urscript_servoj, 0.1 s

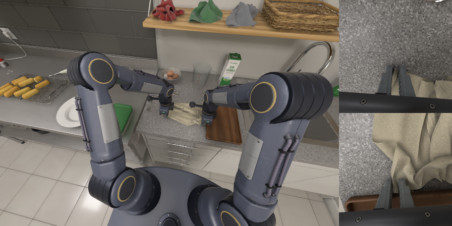R joints -34 42 -25 102 -5 44 108, 456 -105 13, 0 0 -100, 100 0 0, 12. L joints -7 40 9 100 -33 51 -53, 471 122 13, 0 0 -100, 100 1 0, 11. Torso joints 540. Base. Head 11 54. Camera 45 15 635, 58 12 -81, 20 -98 0
servoj([-0.5909, 0.7310, -0.4331, 1.7777, -0.0840, 0.7715, 1.8771]) # right
rq_move(228) # right
servoj([-0.1150, 0.6931, 0.1511, 1.7417, -0.5792, 0.8815, -0.9182]) # left
rq_move(230) # left
set_torso([0.540])
set_base([0.000, 0.000, 0.0000])
set_head([0.1986, 0.9366])

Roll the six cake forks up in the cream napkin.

servoj([-0.5867, 0.7346, -0.4325, 1.7706, -0.0833, 0.7736, 1.8739]) # right
rq_move(235) # right
servoj([-0.1126, 0.6995, 0.1508, 1.7344, -0.5791, 0.8829, -0.9219]) # left
rq_move(235) # left
set_base([0.000, 0.000, 0.0002])
